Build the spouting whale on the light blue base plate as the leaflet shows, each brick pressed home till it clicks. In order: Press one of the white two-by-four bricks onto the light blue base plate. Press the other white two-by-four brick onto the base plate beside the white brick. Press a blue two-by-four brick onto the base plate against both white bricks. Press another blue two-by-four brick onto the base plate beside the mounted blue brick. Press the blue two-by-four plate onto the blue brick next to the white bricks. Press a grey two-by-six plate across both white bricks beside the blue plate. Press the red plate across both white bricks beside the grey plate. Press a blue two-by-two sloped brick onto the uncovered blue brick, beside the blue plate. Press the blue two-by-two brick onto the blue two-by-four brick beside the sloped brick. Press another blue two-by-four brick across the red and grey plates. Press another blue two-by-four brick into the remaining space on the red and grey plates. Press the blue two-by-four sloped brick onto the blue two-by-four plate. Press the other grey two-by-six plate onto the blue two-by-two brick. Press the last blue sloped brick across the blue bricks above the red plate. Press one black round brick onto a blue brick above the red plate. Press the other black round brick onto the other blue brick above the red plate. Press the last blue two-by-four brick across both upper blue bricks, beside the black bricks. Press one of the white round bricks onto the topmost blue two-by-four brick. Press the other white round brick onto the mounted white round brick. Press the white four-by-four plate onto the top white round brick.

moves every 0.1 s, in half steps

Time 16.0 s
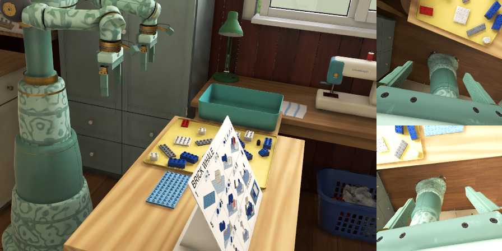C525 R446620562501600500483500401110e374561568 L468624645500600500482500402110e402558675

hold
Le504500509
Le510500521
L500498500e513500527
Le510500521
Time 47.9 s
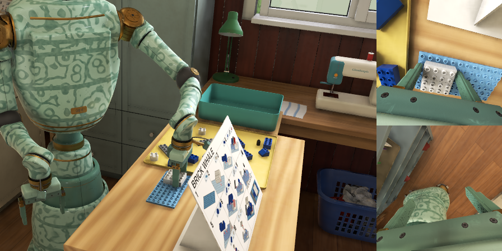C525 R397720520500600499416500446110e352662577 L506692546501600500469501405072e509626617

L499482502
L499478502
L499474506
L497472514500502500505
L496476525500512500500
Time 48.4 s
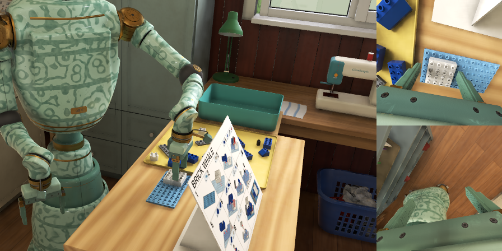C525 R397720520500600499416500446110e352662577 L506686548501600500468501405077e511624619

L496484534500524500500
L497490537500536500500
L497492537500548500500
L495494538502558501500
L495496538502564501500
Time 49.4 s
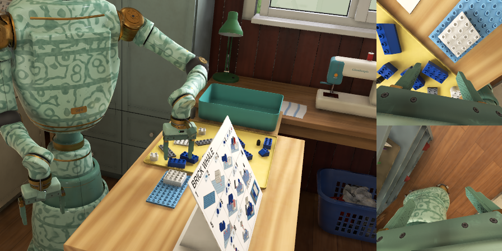C525 R396720520500600499416500446110e352662577 L504684568500600499402500481077e517621639

L498504535502556501500
L497508528502544501500
L498508521500532500500
L498506513500520500500
L499506506500510500500
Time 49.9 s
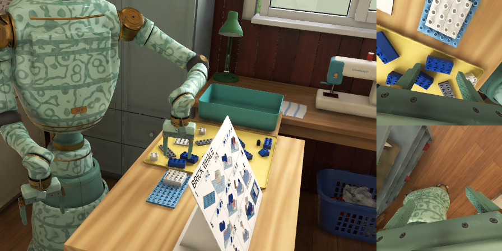C525 R397720520500600499416500446110e352662577 L503686574500600500401500513077e518621644

L499504502500504500500
L500500500
hold
hold
L499512497
L500524496
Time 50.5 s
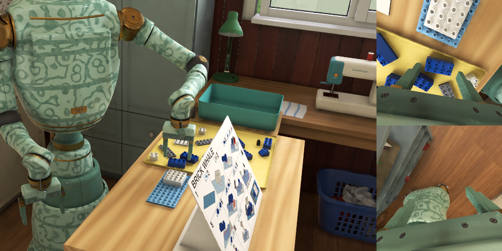C525 R397720520500600499416500446110e352662577 L503688574500600500401500514077e517622644

L499528497
L500526500
L500520500
L502512501
hold
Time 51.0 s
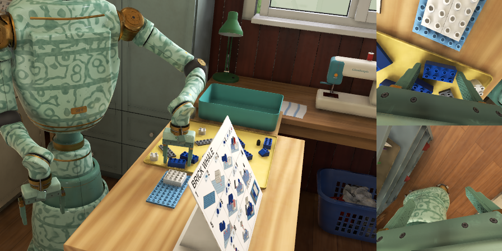C525 R397720520500600499416500446110e352662577 L503693573500600500401500514077e516624644

hold
L500500500499500497460
L500500500501500498460
L497500501500500500460
hold
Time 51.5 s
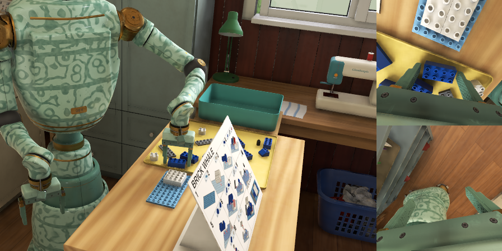C525 R397720520500600499416500446110e352662577 L503693573501600500401501514077e516625643

hold
hold
L500500500500500500460
L500500500500500500490
L500500500500500500490
L500500500500500500490
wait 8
L500486500
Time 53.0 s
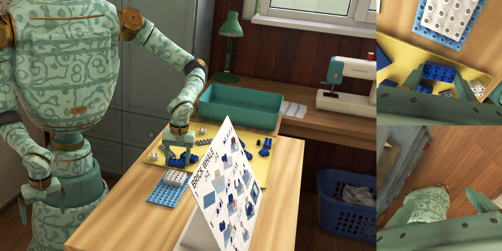C525 R396720520500600499416500446110e352662577 L503693573501600500401501514062e516625644

L499472497
L497458483
L495452462
L489462428500504500500
L484480398500510500500
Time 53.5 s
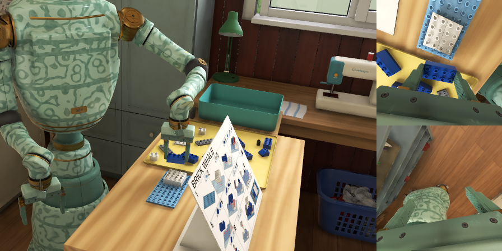C525 R397720520500600499416500446110e352662577 L502683562500600500401500516062e517622636

L482492384500514500500
L485498387500518500500
L486506406498516499500
L488512429498512499500
L495514457498508499500
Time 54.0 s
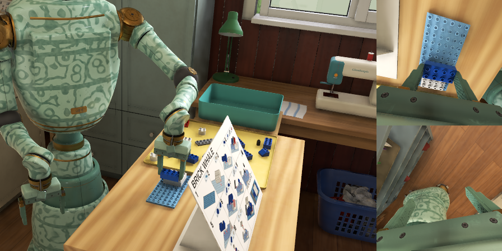C525 R397720520500600499416500446110e352662577 L498684537500600501404500529062e506624610

L496514480498504499500
L499508493
hold
hold
hold
L504506502
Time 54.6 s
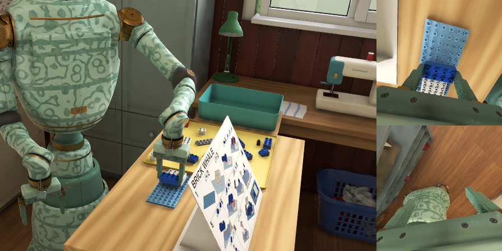C525 R397720520500600499416500446110e352662577 L498686535500600500405500530062e504624607

L504514502498500499500
L502520501
L502522501
L501516503
L501510503
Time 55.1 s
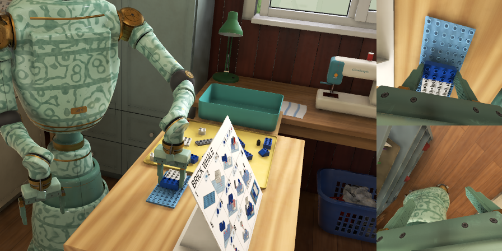C525 R397720520500600499416500446110e352662577 L499691536501600499405501530062e503626608

L499506502
L499506502
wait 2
L497504501
hold
L496504503
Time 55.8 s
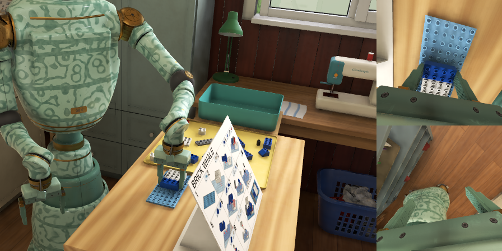C525 R397720520500600499416500446110e352662577 L499692536501600500405501530062e503627608

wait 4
L497504501
hold
L496504503
hold
L497510501
